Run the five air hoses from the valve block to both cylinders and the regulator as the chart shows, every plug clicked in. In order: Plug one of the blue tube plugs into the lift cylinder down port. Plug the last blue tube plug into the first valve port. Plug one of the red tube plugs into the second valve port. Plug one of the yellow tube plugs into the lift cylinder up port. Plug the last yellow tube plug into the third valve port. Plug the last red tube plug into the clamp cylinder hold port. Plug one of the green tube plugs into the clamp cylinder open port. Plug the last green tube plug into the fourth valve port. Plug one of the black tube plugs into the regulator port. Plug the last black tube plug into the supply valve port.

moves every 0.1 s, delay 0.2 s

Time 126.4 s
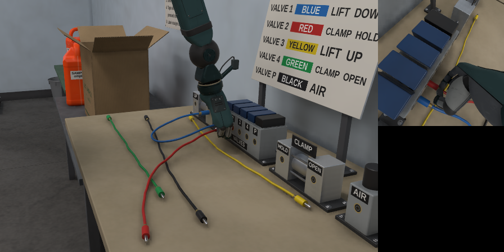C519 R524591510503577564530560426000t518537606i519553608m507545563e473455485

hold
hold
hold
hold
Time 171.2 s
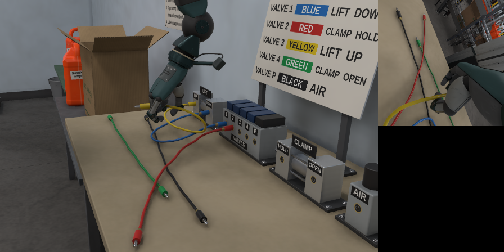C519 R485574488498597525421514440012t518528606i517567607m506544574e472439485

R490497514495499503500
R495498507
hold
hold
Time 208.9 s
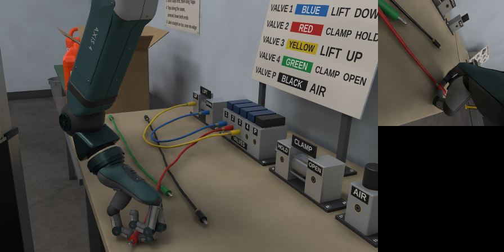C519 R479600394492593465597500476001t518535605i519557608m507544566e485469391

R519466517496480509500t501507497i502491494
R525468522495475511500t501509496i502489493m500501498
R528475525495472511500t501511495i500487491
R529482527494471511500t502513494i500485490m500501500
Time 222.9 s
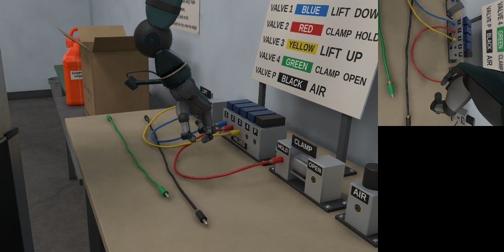C519 R504575441515586451570525567013t518527606i517567608m506543574e504436446

R467514483512524491500
R470519486510521492500
R476523490508517494500
R485523495505511496500
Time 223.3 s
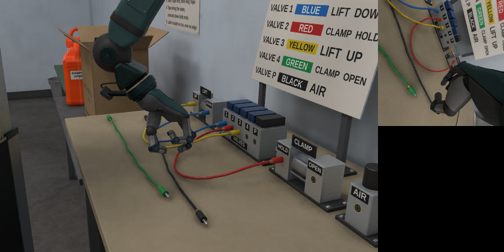C519 R490581436511592462591506541013t518527606i517567608m506543574e505453436

R493520499503505497500
R498513501
R500506501500499500500
hold
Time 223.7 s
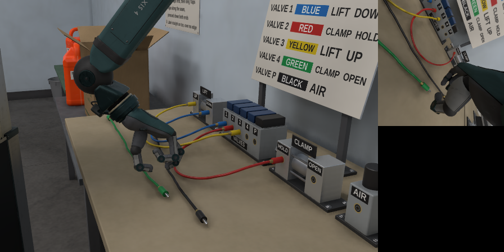C519 R486589435512593466595500531013t518527606i517567608m506543574e503465434

hold
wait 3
R501506501t500501500
R503513503500499500500t500504499i501497499m500500499
R504516504500498500500t500503500i500497500m499500500
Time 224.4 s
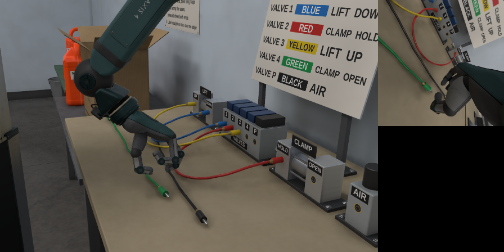C519 R486589435512593466595500532013t518527606i517567608m506543574e503466434

R504515504t500504499i501496499m500500499
R503514503500499500500t500500501i500499501m500500501
R502513502500499500500t500502499i500497499m500500499
R501511501t500498501i500500501m500500501
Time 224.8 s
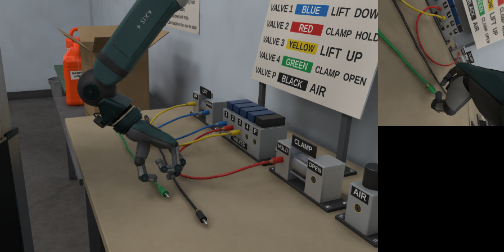C519 R488595436512593466594500534008t518531606i518563607m506543574e503471436

R499508501t500499500i500501500
R497505499500501500500
R493502497500502500500
R492501496500502500500
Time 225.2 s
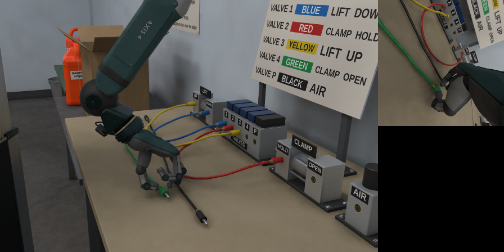C519 R488600437513593466594500535009t518530606i518564608m506543574e502474436

R492501496500502500500
R495502497
R498504498
R499505499
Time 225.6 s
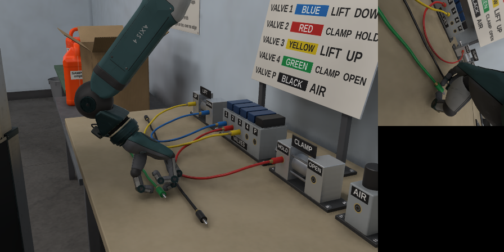C519 R485600435512593466595500532009t518530606i518564607m506543574e501476434

R499504500t500505500i500495500
R500502500
R501502500i500495500
Ri501495500
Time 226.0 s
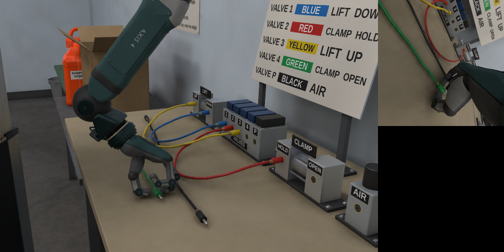C519 R485602435511593466595500532006t518532606i518562608m506543574e501477434

Rt500501499i500497499m500500499
Rt501509495i502490495m500500497
Rt502517490i503485490
Rt503518489i504483489m500500497
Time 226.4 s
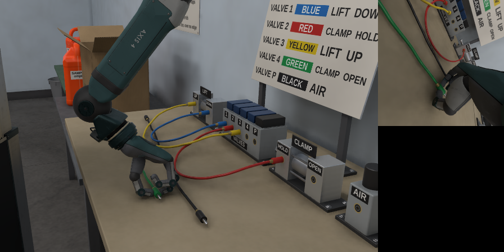C519 R485602435512593466595500532003t517534606i518559607m506543574e501477434

Rt503519490i504481489m500500497
Rm500500497
Rm500500497
Rm500500497
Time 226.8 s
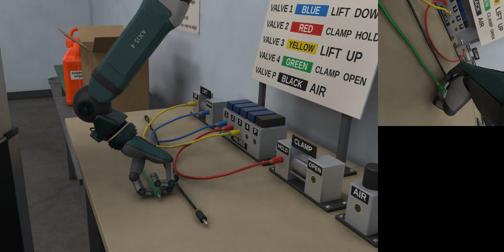C519 R485602435512593466595500532000t518536605i518558607m506543570e501477434

hold
Ri504482488m500500497
hold
R500500499
R500492499m500501498
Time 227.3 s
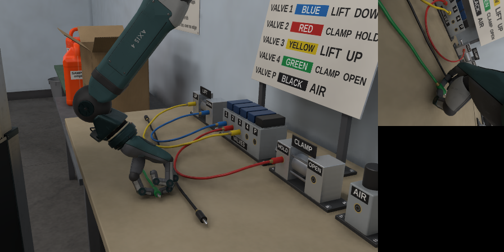C519 R485602435512593466595500532000t518536605i518558607m506543565e501477434

R501483499499499501500t502516491i504483489
R506472499496494503500t501512494i503486492m500501498
R513466499492489505500t501508496i502490494m500501498
R523464498489484507500t501507497i502491495
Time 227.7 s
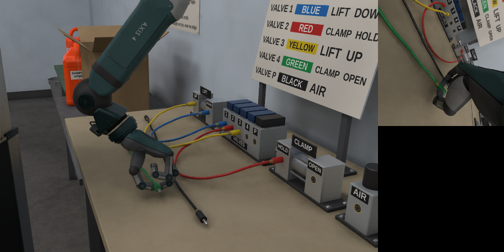C519 R486596435511593464594502535000t518536605i518558607m506544563e502471434

R531466496486480508500t501508496i502490494
R538472495485477509500
R541480495485476510500t501508497i502491495m500500501
R542488495485475510500t501509496i502490494
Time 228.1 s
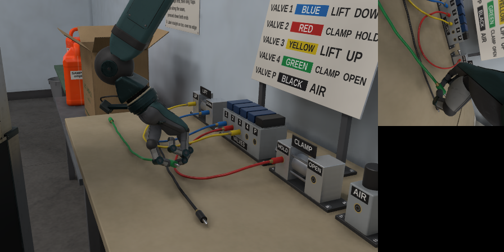C519 R497582433513586451580520557002t518535605i518558608m506545562e505448437

R542493494486475510500t501511495i502488493
R542497494486474510500t501513494i502487492
R542499494487474510500t501515492i503485490
R542500494488474510500t502516491i503483489
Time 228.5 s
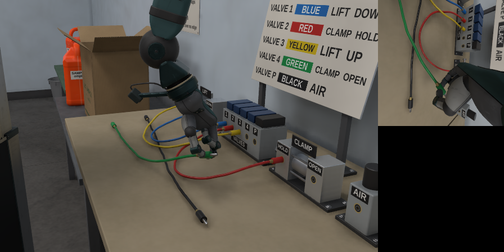C519 R515578430522577440551543574002t518535605i519558608m506545562e503436438

R543501494488473509500t503518490i500482487
R545503493489473509500
R546505493490474509500
R546508492492475509500
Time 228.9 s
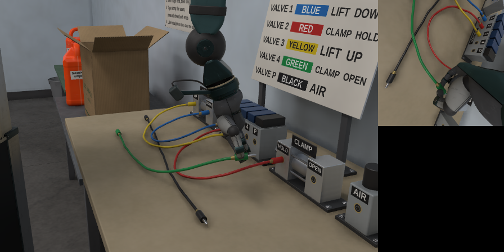C519 R533579427536570438514561578001t517536605i519558607m506545563e503435438

R544513493493477508500
R537519496495481506500
R528523500496485505500
R518521503498491503500
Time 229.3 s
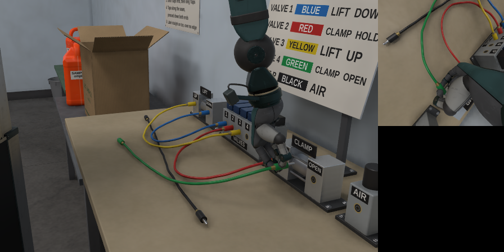C519 R552584425547569444483569570001t518536605i518558607m506545563e504444437

R511516503499495501500
R504509502
R501504501t502514493i503485490
Rt502510496i503488493m500500499
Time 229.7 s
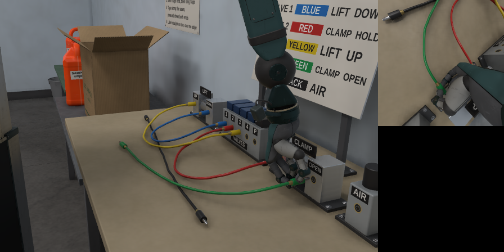C519 R557591426550569448474570567001t518536605i518558607m506545563e505453438

Rt501506498i501491495
Ri499491494
Rt502507497
hold
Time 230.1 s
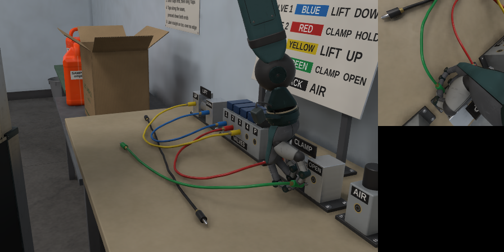C519 R557591426550569448474570567002t518535606i519558608m506545562e505454438

hold
hold
hold
hold
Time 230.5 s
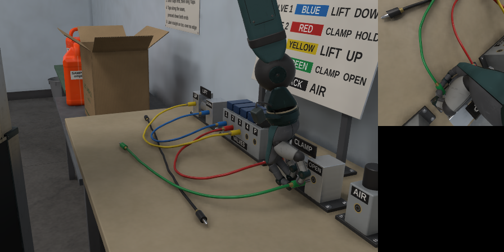C519 R557591426550569447474570567002t519534606i519558607m506545562e505454438

R502499502500498504500
R505500504500496507500
R506500504500497506500
R505501503
R504500502
